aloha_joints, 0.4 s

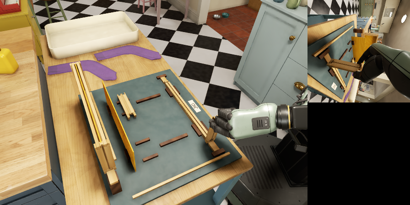R joints -46 11 118 -58 -91 -18, 548 178 149, 35 -74 -57, 92 39 5, 14, tips 19 34 148, 21 81 150, 8 54 76, -13 45 71. Torso joints 605. Base. Camera 775 577 658, -3 -68 -73, -100 4 1
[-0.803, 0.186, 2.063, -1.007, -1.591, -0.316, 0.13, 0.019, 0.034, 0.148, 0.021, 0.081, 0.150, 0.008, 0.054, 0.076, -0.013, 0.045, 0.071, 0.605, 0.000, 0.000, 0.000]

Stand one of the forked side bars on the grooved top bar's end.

[-0.806, 0.180, 2.052, -1.008, -1.583, -0.301, 0.00, 0.024, 0.072, 0.133, 0.027, 0.042, 0.134, 0.009, 0.053, 0.077, -0.014, 0.045, 0.071, 0.605, 0.000, 0.000, 0.000]
